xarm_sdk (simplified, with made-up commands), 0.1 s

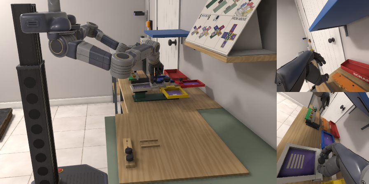R 539 -18 107, -1 -1 -100, 41 91 -1, 31, tips 15 24 124, 24 69 125, 6 70 125, -10 40 65, -22 39 59. L 562 433 158, 60 28 -75, -28 -80 -53, 33, tips 15 -23 124, 24 -71 125, 7 -71 125, -10 -41 66, -21 -39 60. Base. Camera 228 -1477 517, 14 94 -31, 99 -16 -2
right.set_servo_cartesian([538.9, -18.1, 107.4, -179.5, -0.2, 156.0])
right.set_gripper_position(270)
right.move_thumb(15.1, 23.8, 124.0)
right.move_index(24.2, 69.1, 125.0)
right.move_middle(6.0, 69.5, 124.6)
right.move_ring(-10.0, 40.4, 65.4)
right.move_little(-21.6, 38.8, 59.1)
left.set_servo_cartesian([562.2, 433.4, 158.1, -145.0, -23.8, -35.1])
left.set_gripper_position(296)
left.move_thumb(14.7, -22.6, 124.3)
left.move_index(23.7, -70.8, 125.4)
left.move_middle(6.6, -71.3, 125.0)
left.move_ring(-9.7, -40.6, 65.9)
left.move_little(-21.5, -38.8, 59.8)
base.move(0.0, 0.0, 0.0)

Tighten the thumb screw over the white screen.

right.set_servo_cartesian([539.0, -18.2, 107.7, -179.5, 0.2, 179.0])
right.set_gripper_position(269)
right.move_thumb(14.8, 23.4, 124.1)
right.move_index(24.2, 69.2, 125.0)
right.move_middle(6.0, 69.6, 124.6)
right.move_ring(-10.0, 40.7, 64.9)
right.move_little(-20.8, 39.5, 59.8)
left.set_servo_cartesian([562.2, 433.6, 158.0, -145.0, -23.8, -35.1])
left.set_gripper_position(298)
left.move_thumb(14.3, -23.4, 124.3)
left.move_index(23.7, -70.2, 125.5)
left.move_middle(6.6, -71.4, 125.0)
left.move_ring(-9.8, -40.6, 65.6)
left.move_little(-21.4, -38.8, 59.7)
base.move(0.0, -0.2, 0.0)
